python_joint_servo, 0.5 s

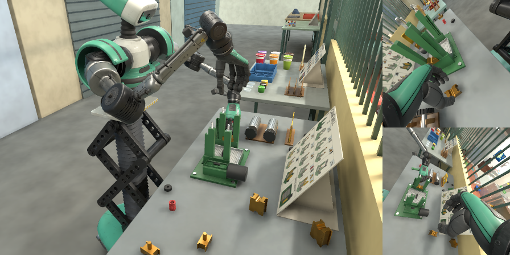R joints 77 43 -33 83 94 -103 -32, 505 -225 420, 0 0 -100, 34 94 0, 42, tips 15 18 124, 21 75 125, 4 76 126, -12 76 121, -28 78 109. L joints 42 61 -58 102 95 -56 -56, 419 193 57, 0 0 -100, -17 99 0, 43, tips 15 -18 125, 21 -76 125, 4 -75 125, -12 -75 121, -28 -78 109. Torso joints 317. Base. Camera 708 -1060 706, -32 84 -44, 93 36 -1
right.servo_j([1.348, 0.755, -0.571, 1.457, 1.638, -1.805, -0.560])
right.gripper.move(0.042)
right.move_thumb(0.015, 0.018, 0.124)
right.move_index(0.021, 0.075, 0.125)
right.move_middle(0.004, 0.076, 0.126)
right.move_ring(-0.012, 0.076, 0.121)
right.move_little(-0.028, 0.078, 0.109)
left.servo_j([0.725, 1.063, -1.008, 1.773, 1.651, -0.979, -0.974])
left.gripper.move(0.043)
left.move_thumb(0.015, -0.018, 0.125)
left.move_index(0.021, -0.076, 0.125)
left.move_middle(0.004, -0.075, 0.125)
left.move_ring(-0.012, -0.075, 0.121)
left.move_little(-0.028, -0.078, 0.109)
torso.move(0.317)
base.move(0.000, 0.000, 0.000)

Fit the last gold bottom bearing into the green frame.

right.move_index(0.021, 0.076, 0.125)
right.move_little(-0.027, 0.078, 0.109)
left.servo_j([0.675, 1.019, -1.029, 1.701, 1.629, -0.930, -1.022])
left.move_thumb(0.014, -0.019, 0.124)
left.move_index(0.021, -0.077, 0.126)
